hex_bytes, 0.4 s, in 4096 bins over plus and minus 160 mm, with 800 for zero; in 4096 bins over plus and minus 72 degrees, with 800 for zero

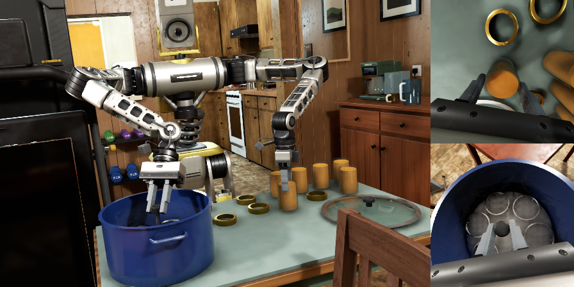R -181 337 972, -19 82 -54, -95 0 33, 27. L 201 393 1263, 0 100 0, 33 0 94, 65. Base. Camera 492, -2 18 98, 100 9 0

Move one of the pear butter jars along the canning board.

75F8028EB800800800E978017FE7AF80080080086F800800800
